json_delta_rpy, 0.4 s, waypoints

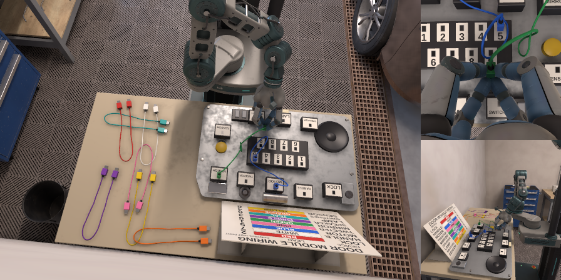R 359 163 122, 50 2 -87, -61 -70 -36, 9, tips 0 -19 156, 18 0 156, 0 10 153, -10 0 152. Base. Camera 830 6 1074, -38 -3 -93, -11 99 1

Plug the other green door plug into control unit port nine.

{"arm": {"position": {"x": -1.4, "y": 0.1, "z": -6.1}, "rotation": {"roll": -0.4, "pitch": 0.1, "yaw": 0.2}, "grip": 0.00, "thumb": {"thumb_x": 0.0, "thumb_y": 17.3, "thumb_z": -9.8}, "index": {"index_x": -27.0, "index_y": 0.0, "index_z": -16.2}, "middle": {"middle_x": 0.0, "middle_y": -18.7, "middle_z": -12.9}, "ring": {"ring_x": 16.9, "ring_y": 0.0, "ring_z": -11.0}}, "base": {"forward": 0.4, "left": 0.0, "turn_left": 0.0}}
